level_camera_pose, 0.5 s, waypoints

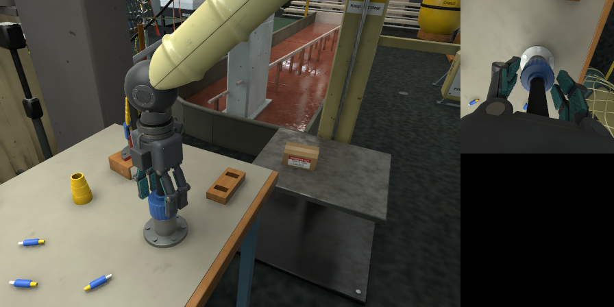R -122 413 489, 0 100 0, 78 0 -62, 69. Camera 513, 2 53 85, 100 -4 0
R470603372500600500578500438069

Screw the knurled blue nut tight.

R470603372500600501577501436048
